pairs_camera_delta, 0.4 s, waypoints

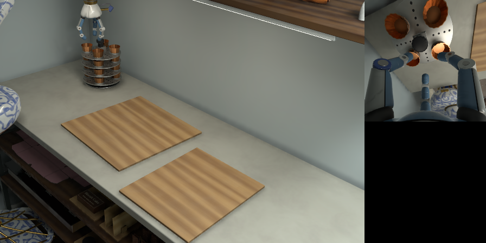R -403 -386 1979, -4 86 51, -6 51 -86, 59, tips 0 -37 147, 33 19 147, -32 19 147. Base. Camera 917, 4 -86 -50

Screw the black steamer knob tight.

position x=-85 y=+50 z=-70 rotation rx=-0.3 ry=+0.0 rz=+0.0 grip=+1 thumb thumb_x=+0 thumb_y=-1 thumb_z=+0 index index_x=+0 index_y=+0 index_z=+0 middle middle_x=+0 middle_y=+0 middle_z=+0 | base forward=+0 left=+0 turn_left=+0.0
